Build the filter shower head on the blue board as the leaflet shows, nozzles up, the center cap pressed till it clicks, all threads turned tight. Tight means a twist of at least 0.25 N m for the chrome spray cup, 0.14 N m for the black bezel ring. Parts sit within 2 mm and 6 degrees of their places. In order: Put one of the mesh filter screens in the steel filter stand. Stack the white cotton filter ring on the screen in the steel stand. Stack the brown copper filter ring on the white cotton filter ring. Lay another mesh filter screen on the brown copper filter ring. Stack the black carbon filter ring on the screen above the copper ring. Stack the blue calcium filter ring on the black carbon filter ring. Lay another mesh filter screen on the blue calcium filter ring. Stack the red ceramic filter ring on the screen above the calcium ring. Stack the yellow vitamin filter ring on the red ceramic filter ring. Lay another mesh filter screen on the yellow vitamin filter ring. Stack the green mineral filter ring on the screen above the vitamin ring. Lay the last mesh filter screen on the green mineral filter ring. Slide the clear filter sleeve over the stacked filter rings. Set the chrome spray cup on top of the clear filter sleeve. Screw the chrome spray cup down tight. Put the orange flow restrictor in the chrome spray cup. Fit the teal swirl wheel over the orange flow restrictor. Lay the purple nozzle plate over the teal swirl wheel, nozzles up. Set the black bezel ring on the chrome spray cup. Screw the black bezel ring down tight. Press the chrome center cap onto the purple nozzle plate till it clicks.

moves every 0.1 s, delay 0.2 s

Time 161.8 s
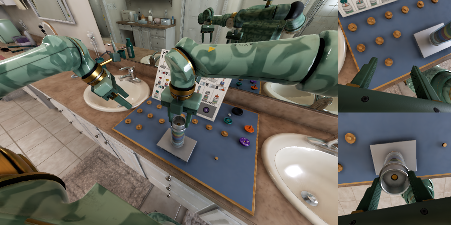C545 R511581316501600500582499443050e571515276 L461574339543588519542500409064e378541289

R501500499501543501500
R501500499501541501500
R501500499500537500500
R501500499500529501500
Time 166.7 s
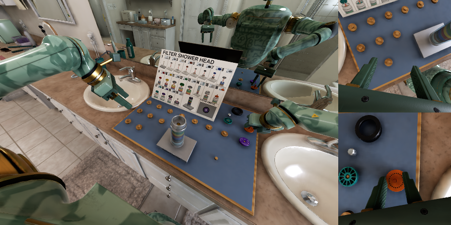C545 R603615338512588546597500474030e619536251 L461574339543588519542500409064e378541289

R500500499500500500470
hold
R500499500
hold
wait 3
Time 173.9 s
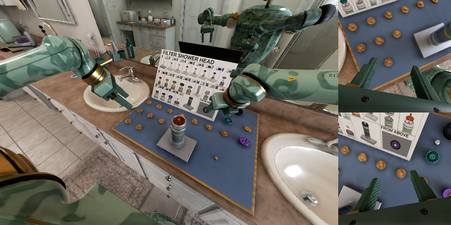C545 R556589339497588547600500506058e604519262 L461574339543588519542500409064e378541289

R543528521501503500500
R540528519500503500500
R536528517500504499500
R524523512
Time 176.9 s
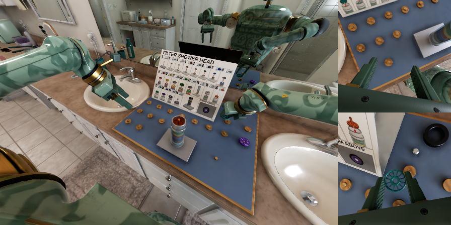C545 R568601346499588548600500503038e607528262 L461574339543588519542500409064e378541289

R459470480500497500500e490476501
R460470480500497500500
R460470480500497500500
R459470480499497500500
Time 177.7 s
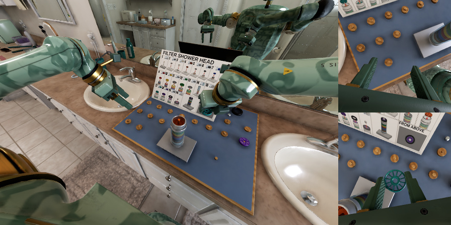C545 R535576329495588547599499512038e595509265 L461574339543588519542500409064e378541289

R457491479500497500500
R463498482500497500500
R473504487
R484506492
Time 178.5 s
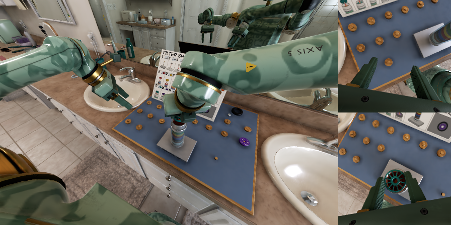C545 R510573317492588547599500517038e581505269 L461574339543588519542500409064e378541289

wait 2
R501503499
R501506498
R501508498
R501508499
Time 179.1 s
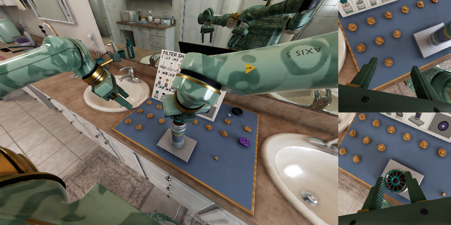C545 R511574317492588547599500517038e582506270 L461574339543588519542500409064e378541289

R500505500
hold
hold
hold
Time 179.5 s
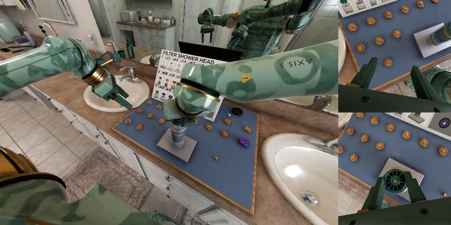C545 R511576317492588547599500517038e581507270 L461574339543588519542500409064e378541289

R500499499500500500524
hold
hold
hold
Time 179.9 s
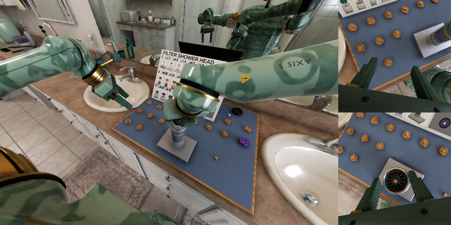C545 R511576317492588547599500517062e581507270 L461574339543588519542500409064e378541289

R500496500
R500491500
R500486499e499490495
R500484499
R500487499
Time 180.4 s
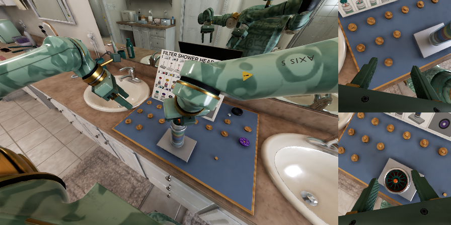C545 R511574317492588546599500517062e581505269 L461574339543588519542500409064e378541289

R500493500
hold
hold
hold
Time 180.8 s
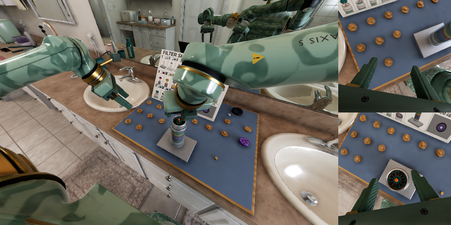C545 R511569317492588547599500517062e581503268 L461574339543588519542500409064e378541289

hold
R510497500500501500497
R522494500500503500497
R537497501500505500500
R548503502500506500500
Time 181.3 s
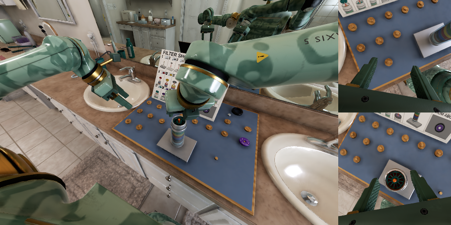C545 R515568317493588547599500515059e585502266 L461574339543588519542500409064e378541289

R553512502500508500500
R553518501500509500500
R551524501500509500500
R550527502500508499500
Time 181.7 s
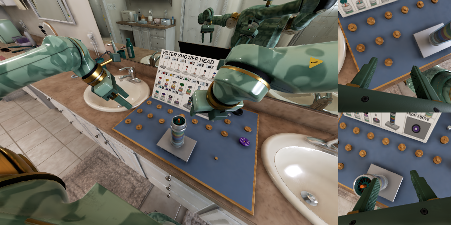C545 R535573318497588547600501504059e599505260 L461574339543588519542500409064e378541289

R549530502500508499500
R548530502500509500500e522514486
R548530501500509500500e521516486
R548529501500508499500
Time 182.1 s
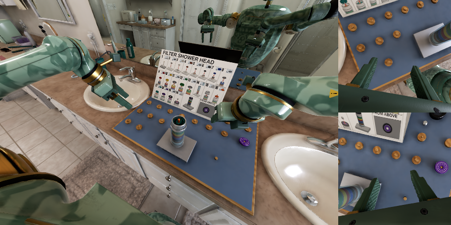C545 R556585319503588547600501493059e610512254 L461574339543588519542500409064e378541289

R548530501500508499500
R547531501500508500500
R544530501500508500500
R539529501500508500500
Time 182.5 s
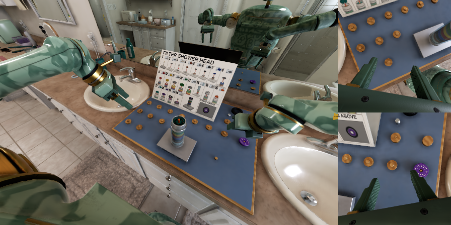C545 R576598320509588546598500481059e619521248 L461575339543588519542500409064e378541289

R527524501
R516519500
R507510500e500504501
hold
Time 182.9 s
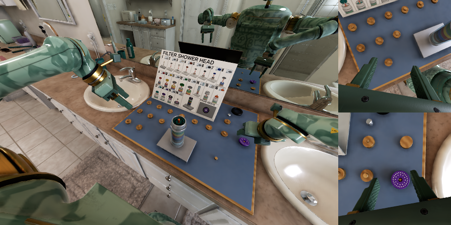C545 R588609321512588545597500474059e623529245 L461575339543588519542500409064e378541289

hold
hold
R499507499
R499515498
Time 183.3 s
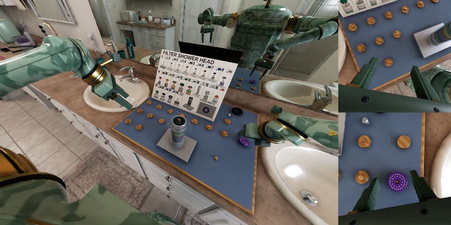C545 R589609321512588545597500474059e623528245 L461574339543588519542500409064e378541289

R500518498
R500515499
R499509499
hold
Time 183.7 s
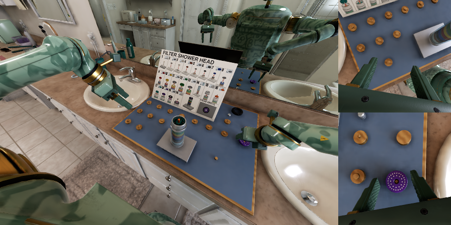C545 R588616320512588545597500474059e622532246 L461574339543588519542500409064e378541289

hold
hold
R500499499500500500477
hold
hold
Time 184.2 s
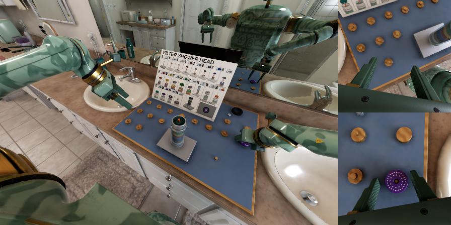C545 R588617320512588545597500474043e622533246 L461574339543588519542500409064e378541289

hold
R499494501
R497485501500500500496
R488474501501499500500
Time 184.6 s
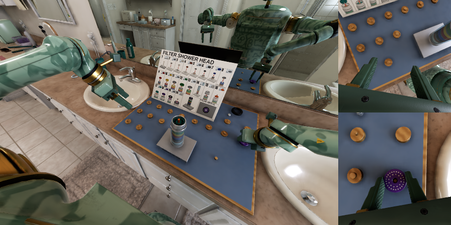C545 R588616320512589545597500474040e622532246 L461574339543588519542500409064e378541289

R475469499500496500500e493479505
R464468498500494500500e488476510
R458468499500493500500
R456469499500492500500
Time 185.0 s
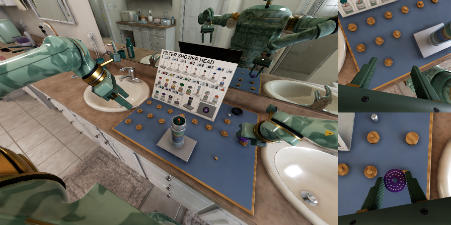C545 R577603320509588546598500480039e620525248 L461575339543588519542500409064e378541289

R455470498499492500500
R455469498500492500500
R455469498500493500500
R455469498500493500500
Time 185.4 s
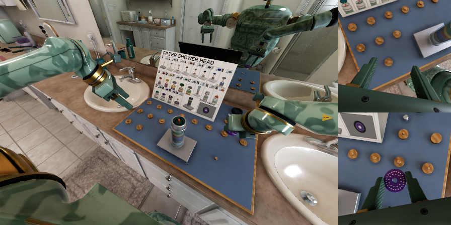C545 R561592319505588547599500490039e613517254 L461575339543588519542500409064e378541289

R456470499500492500500
R454471499500491501500e475482512
R453472498500491501500e473483512
R452475498500492500500e471485513
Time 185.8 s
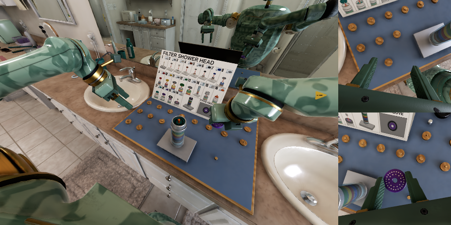C545 R540578318499588547600500502039e603509259 L461574339543588519542500409064e378541289

R451479498500493500500e469488514
R451487498500493500500e468493515
R455495499500493501500e468498515
R464502499500494501500
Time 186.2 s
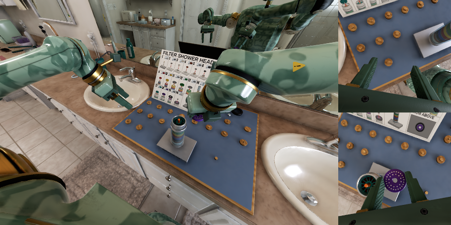C545 R519571317495588546599499513039e589504265 L461574339543588519542500409064e378541289

R477505499
R488505499
R495503499
hold
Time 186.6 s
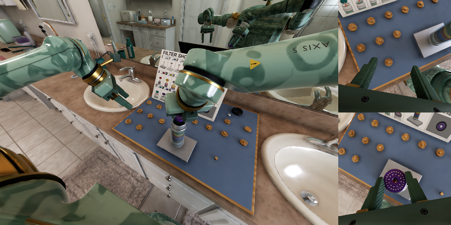C545 R511572317492588546599500517039e581505269 L461574339543588519542500409064e378541289

hold
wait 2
R501503499
R502506498
R502508498
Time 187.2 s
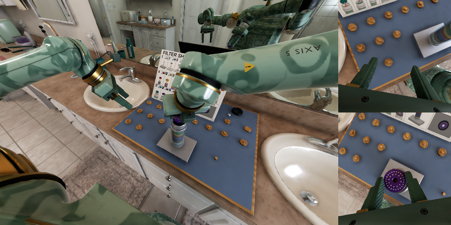C545 R510573317492588546599500517039e581505269 L461574339543588519542500409064e378541289

R501507499
R500505500
hold
hold
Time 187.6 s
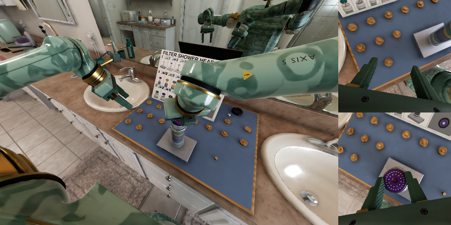C545 R511576317492588546599500517039e581506270 L461574339543588519542500409064e378541289

hold
R500499500501500500523
hold
hold
R500500499
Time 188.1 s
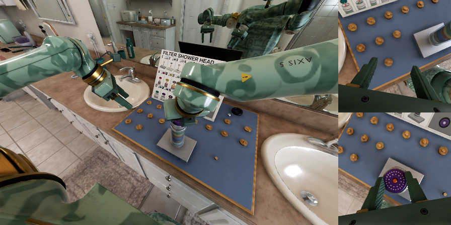C545 R511576317492588547599500517062e581506270 L461574339543588519542500409064e378541289

R500497499
R500491499
R500486500
R500483500
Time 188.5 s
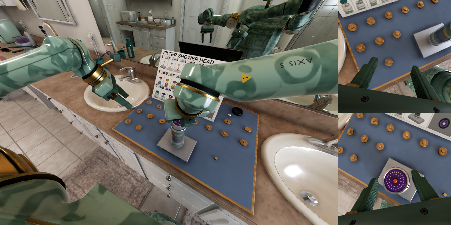C545 R511575317492588547599500517062e582506269 L461574339543588519542500409064e378541289

R500487499
R500493499
hold
hold
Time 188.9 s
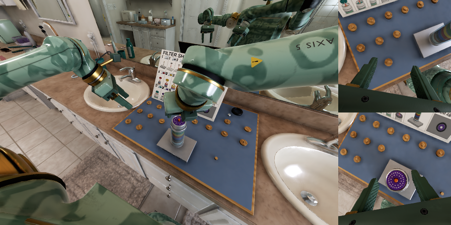C545 R511570317492588547599500517062e582503268 L461574339543588519542500409064e378541289

hold
R510497501500501500514
R522494503500502500500
R539495506500504500500
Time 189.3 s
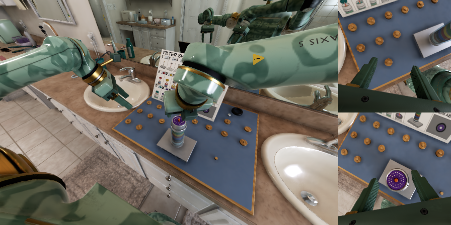C545 R512569317492588547599500516062e583503268 L461574339543588519542500409064e378541289

R551498509500505500500
R556502511500506500500
R556505514500506500500
R555509518500507499500
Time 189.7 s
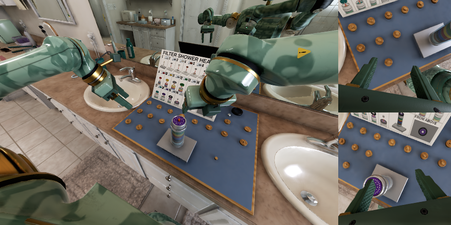C545 R531568321495588547600500510076e596504261 L461574339543588519542500409064e378541289

R552513522500507499500
R547519526500507500500
R544522529500507500500
R542525532500507500500
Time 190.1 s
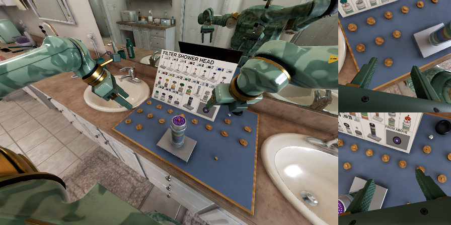C545 R553574330500588547600500500076e606510257 L461574339543588519542500409064e378541289

R541526533500506500500e502520507
R539526533500506499500
R539527533501507499500
R538527533501507500500
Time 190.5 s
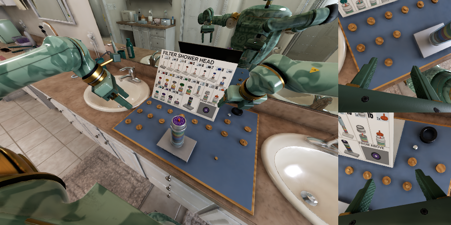C545 R570585344504589546600500491076e607519260 L461574339543588519542500409064e378541289

R539526533501506500500
R539526533501506500500
R538526533501506499500
R536528532501507499500
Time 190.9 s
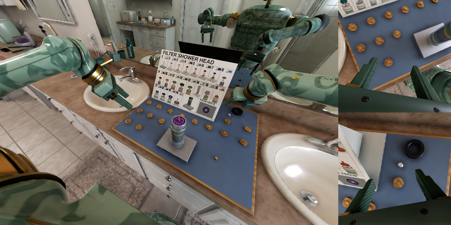C545 R586597358508589546598500482076e604531265 L461574339543588519542500409064e378541289

R532527529501506500500
R522523520501504500500
R512518511
R504509505
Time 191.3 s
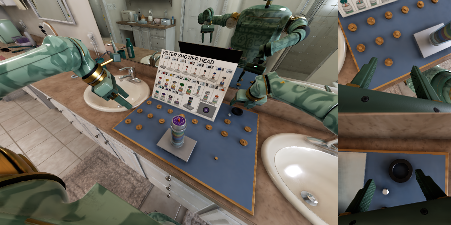C545 R600609369512589545597500474076e592544273 L461574339543588519542500409064e378541289

R500503502
hold
hold
hold
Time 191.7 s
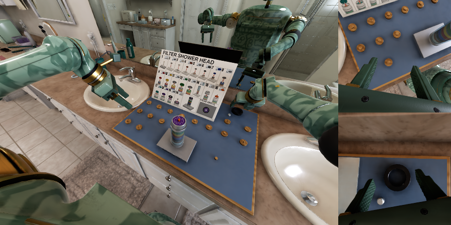C545 R601611370512588545597500474076e588547274 L461574339543588519542500409064e378541289

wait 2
R499499500
hold
R500499500
R500499500
hold
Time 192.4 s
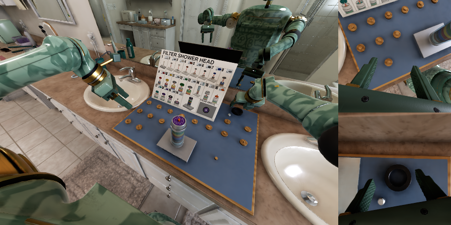C545 R601611370512588545597500474076e588547275 L461574339543588519542500409064e378541289

R500504500
R502512501
R503517502
R502515501e471516507
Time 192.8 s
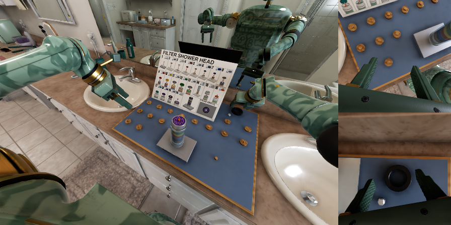C545 R601612371512588545597500474076e586549275 L461574339543588519542500409064e378541289

R500508499
hold
hold
hold
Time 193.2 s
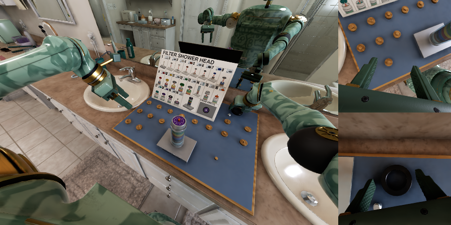C545 R601617371512588545597500474076e579554277 L461574339543588519542500409064e378541289

hold
R501500499
R501501499e497502501
hold
hold
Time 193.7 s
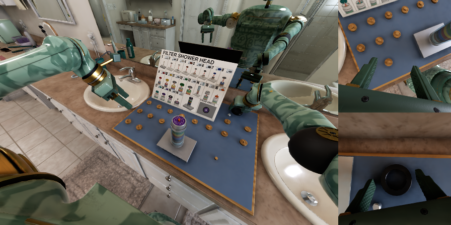C545 R602617371512588545597500474076e579554277 L461574339543588519542500409064e378541289

hold
hold
R500499499500500500475
hold
hold
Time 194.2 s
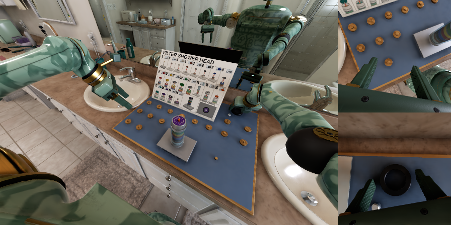C545 R602618371512588545597500474076e578554277 L461574339543588519542500409064e378541289

hold
R499498500
R498488499500500500494
R494481496
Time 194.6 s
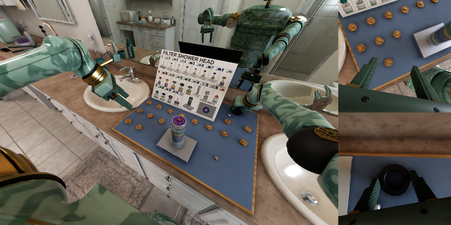C545 R602617371512588545596500474055e578554277 L461574339543588519542500409064e378541289

R489476490500499500500
R489484489500498500500
hold
hold
